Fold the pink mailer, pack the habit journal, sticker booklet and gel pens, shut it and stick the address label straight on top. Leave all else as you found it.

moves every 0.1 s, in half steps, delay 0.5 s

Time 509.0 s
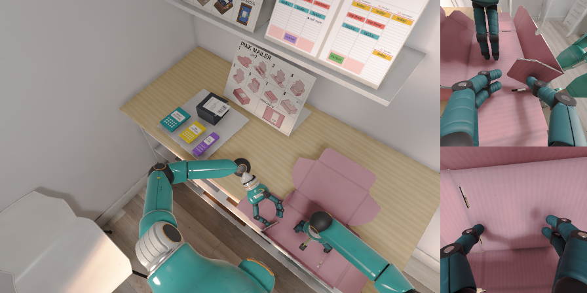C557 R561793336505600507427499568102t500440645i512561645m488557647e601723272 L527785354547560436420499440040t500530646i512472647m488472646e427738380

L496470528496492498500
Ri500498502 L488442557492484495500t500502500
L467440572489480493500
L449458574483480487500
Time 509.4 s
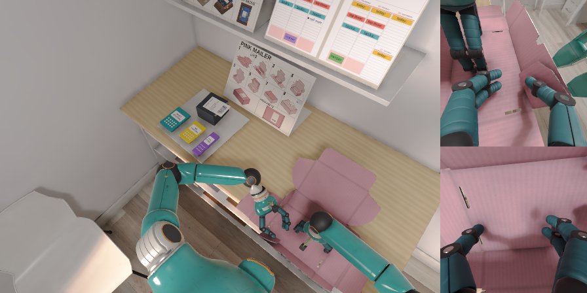C557 R561793336505600507427499568102t500440645i512561645m488557647e601723272 L530788342540567438416499445039t500528645i512472647m488472646e433739381

L447486575480484482500
L460512576477490481500
L484538573476500480500
L504556568476510480500
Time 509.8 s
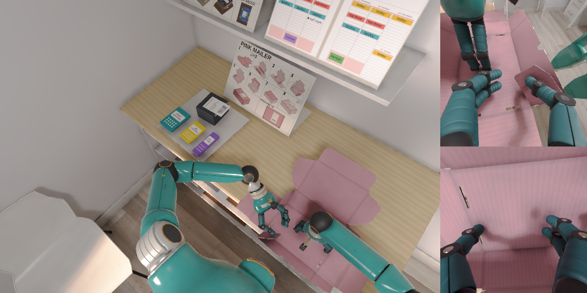C557 R561793336505600507427499568102t500440645i512561645m488557647e601723272 L529781347544565439419499441039t500528645i512472647m488472646e429736381

L510550548481510484500
L506524522
L503508505499502498500
Rt500501501
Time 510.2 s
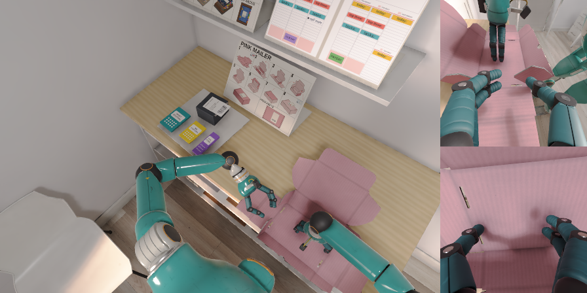C557 R561793336505600507427499568102t500440645i512561645m488557647e601723272 L519776363558551436426499432040t500529645i512472647m488472646e415736377

hold
Lt500504501i500496501m500496501
Lt500523502i500477502m500478502
Lt500549496i500453497m500451497
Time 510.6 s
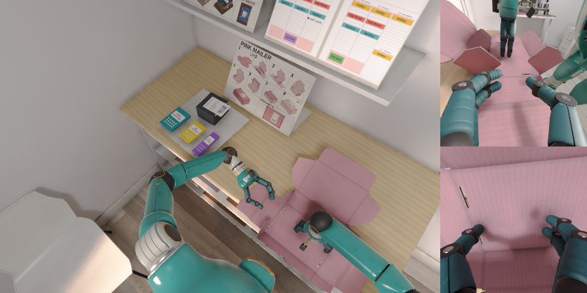C557 R561793336505600507427499568102t500440645i512561645m488557647e601723272 L520784373560534427423499436040t500529645i512472647m488472646e425746375

Lt500561484i500441488m500440488
Lt500550479i500451482m500451482
Li500467482m500469482
Lt500512490
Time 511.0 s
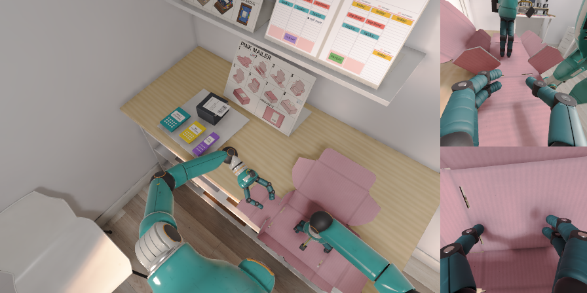C557 R561793336505600507427499568102t500440645i512561645m488558647e601723272 L520784372559535427423499437041t500530645i512472647m488471646e425746375

hold
Lt500505495i500498498
L502502503t500500499i500501501m500501501
L526520508497506499500t500496504i500506504m500506504
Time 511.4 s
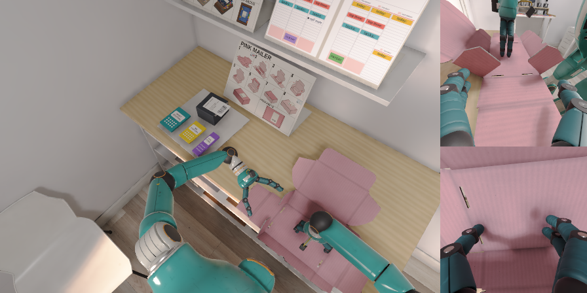C557 R561793336505600507427499568102t500440645i512561645m488558647e601723272 L520784372559535427423499437126t500590635i512414640m488412639e425746375

L557542512495514496500i500505503
L566540497495512496500t500495504i500504502m500505503
Rm500499500 L554520477t500494505i500504502m500505502e553510495
L530506465503502498500i500505503m500505503e508504498
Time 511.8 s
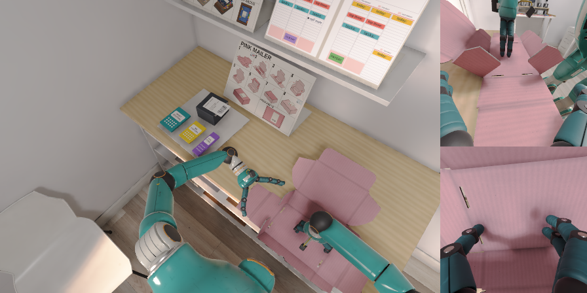C557 R561793336505600507427499568102t500440645i512561645m488558647e601723272 L520784372559535427423499437126t500601626i512398629m488398629e425746375

Rt500502500 L513498464507504493500t500495503i500503502m500502502
R501532494495500496500 L494500464513504487500t500488507i500510506m500509505
L479496466521504480500t500483509i500514508m500513507
Rt500502501 L477500470520498483500t500503499i500502501m500500499
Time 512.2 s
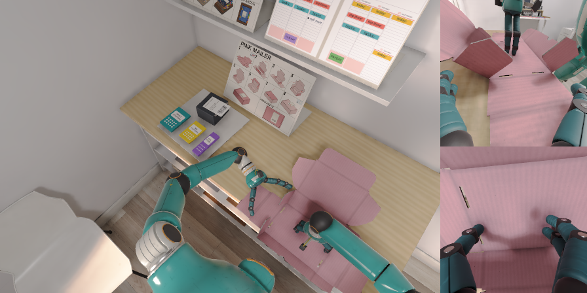C557 R561793336505600507427499568102t500440645i512561645m488558647e601723272 L529790373555531422418499442126t500597630i512403632m488404633e441750375

L489502474513488490500t500509495
L503500482507482496500i500496497
L509500485504478500500i500499499
L509498488499478503500
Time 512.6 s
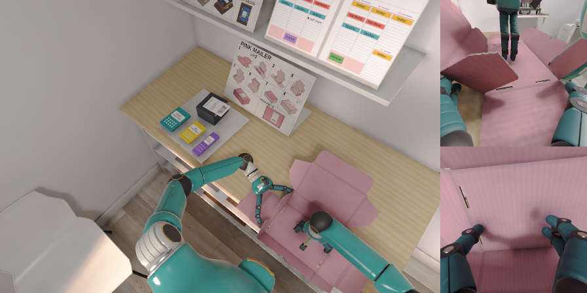C557 R561793336505600507427499568102t500440645i512561645m488557647e601723272 L533790365555533423417507444126t500590635i512407634m488409636e439751374

L507496489494482506500
L506492491490488511500
L507490493487490513500i500502501e495484510
L507490493485490514500t500497502
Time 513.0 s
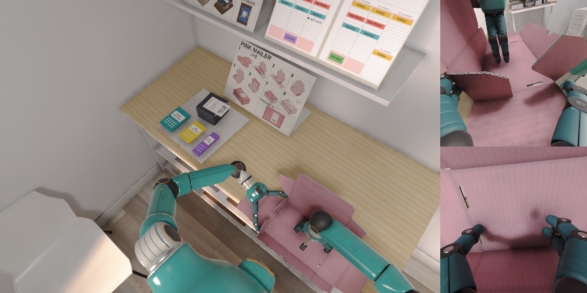C557 R561793336505600507427499568102t500440645i512561645m488557647e601723272 L530791360563536431423520440126t500591635i512407634m488410636e427752371

L506490494485492514500i500503502
L505494497488494512500
Lt500497502i500503502
Lt500497502i500504502
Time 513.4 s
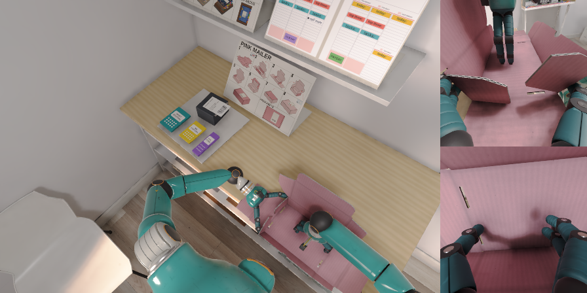C557 R561793336505600507427499568102t500440645i512561645m488557647e601723272 L531790358570537439431514430126t500595632i512407634m488409635e422752370

hold
Li500503502
L503502501t500494504i500505503m500504503
L502502503497502502500t500489506i500509505m500509505
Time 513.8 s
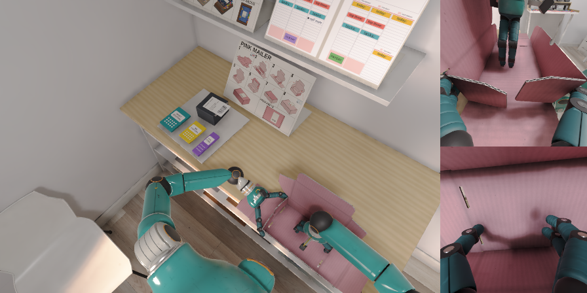C557 R561793336505600507427499568102t500440645i512561645m488557647e601723272 L532787357570538440434502425126t500594633i512407634m488409635e421749372

L502502508t500486508i500512507m500512507
L501504509498502504500t500489506
Lt500492504i500511506m500510505
Lt500493504i500510506m500510505
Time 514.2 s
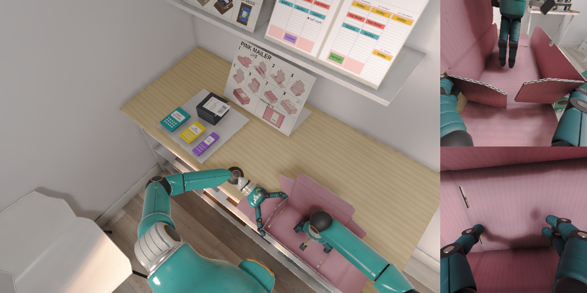C557 R561793336505600507427499568102t500440645i512561645m488557647e601723272 L532787357570538440434501425126t500593633i512408634m488409635e421749372

Li500510505
hold
Lt500492504i500510505m500510505
L500506500
